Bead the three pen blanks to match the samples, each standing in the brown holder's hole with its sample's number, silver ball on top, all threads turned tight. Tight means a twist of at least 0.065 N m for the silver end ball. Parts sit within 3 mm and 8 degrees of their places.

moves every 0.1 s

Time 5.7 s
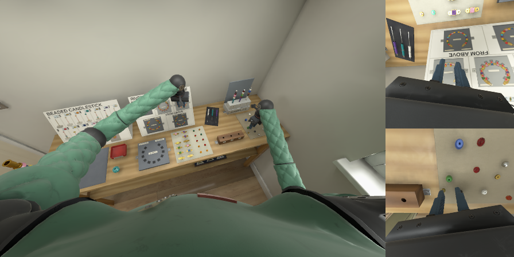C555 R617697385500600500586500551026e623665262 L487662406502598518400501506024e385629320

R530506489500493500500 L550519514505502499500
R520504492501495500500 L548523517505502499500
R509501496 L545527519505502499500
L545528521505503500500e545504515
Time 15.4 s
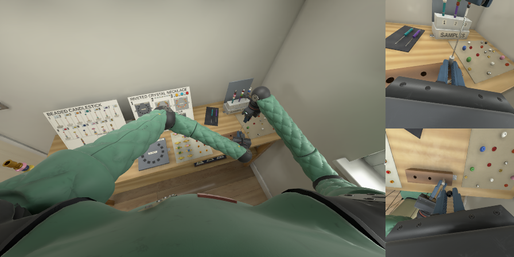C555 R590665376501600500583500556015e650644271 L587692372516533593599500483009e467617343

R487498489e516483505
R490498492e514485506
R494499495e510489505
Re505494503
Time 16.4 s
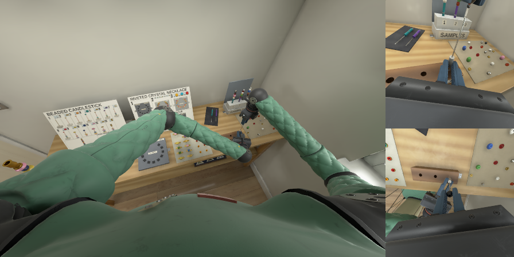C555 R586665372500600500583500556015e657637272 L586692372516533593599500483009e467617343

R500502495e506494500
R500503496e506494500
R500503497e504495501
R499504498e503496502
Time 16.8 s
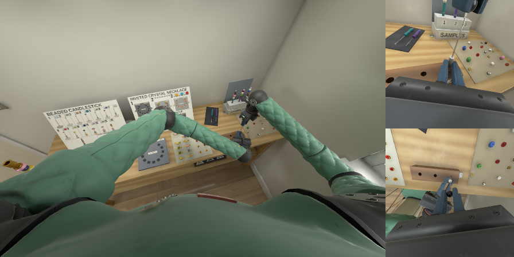C555 R586666371500600500583500556015e659634271 L586692372516533593599500483009e467617343

R499504499e502497502
R499505500e502498502
R499503500e501498502
R499501499
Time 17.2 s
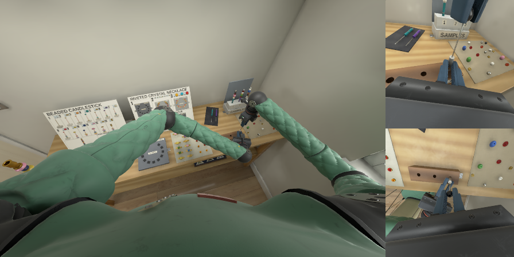C555 R586669371500600500583500556015e661633272 L586692372516533593599500483009e467617343

hold
hold
hold
R499507499
R499516499
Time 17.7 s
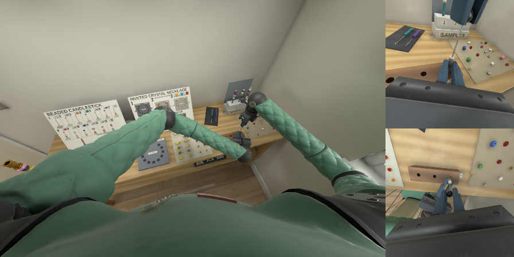C555 R586669371500600500583500556015e661633271 L586692372516533593599500483009e467617343

R499523498
R499524499
R499524499
R499522499
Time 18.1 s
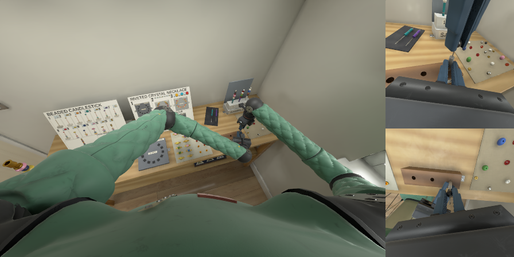C555 R586680371500600500583500556015e659635269 L586692372516533593599500483009e467617343

R499516498
R499509499
R499504499
hold
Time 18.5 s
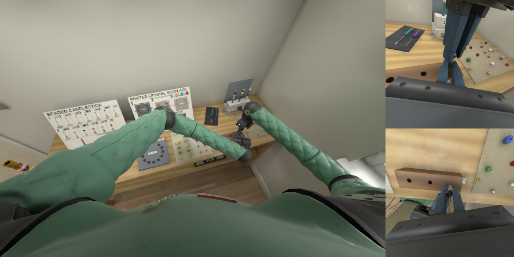C555 R586686371500600500583500556015e658637268 L586692372516533593599500483009e467617343

hold
hold
R499498499500500500511
hold
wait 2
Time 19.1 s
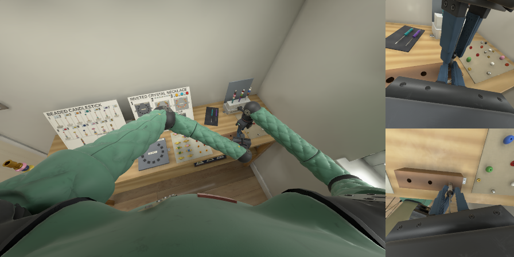C555 R586686371500600500583500556026e658637268 L586692372516533593599500483009e467617343

hold
hold
R500492499
R500480499
R499466499
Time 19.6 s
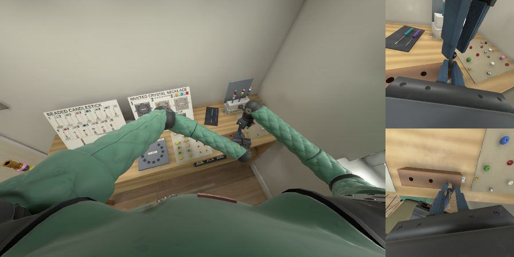C555 R586681371500600500583500556026e659636269 L586692372516533593599500483009e467617343

R499455499
R501453500
R504459504
R511473511500500500500e513478516
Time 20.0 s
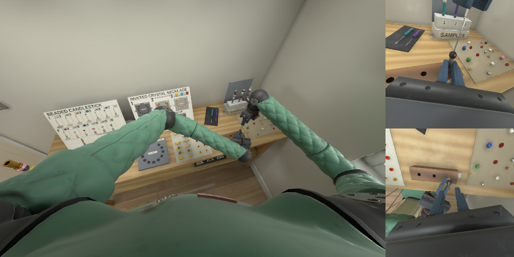C555 R588664372500600500583500556026e662631273 L586692372516533593599500483009e467617343

R520488518e515476515
R530503526
R534515530
R537521532
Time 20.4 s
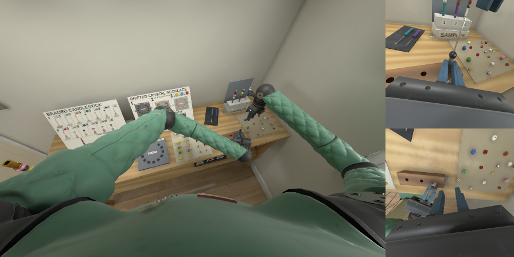C555 R598666382500600499583500556026e666624277 L586691372516533593599500483009e467616343

R537524533
R538526534
R537525533
R538526534
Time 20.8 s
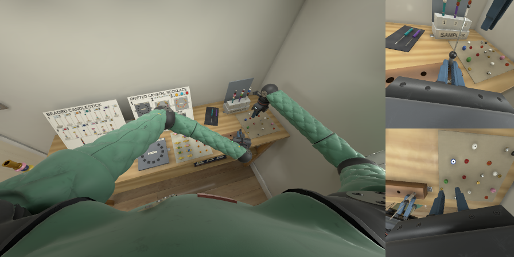C555 R616678398499600499583501556026e664623280 L586691372516533593599500483009e466616343

R537525533
R537525533
R539525534
R536525532
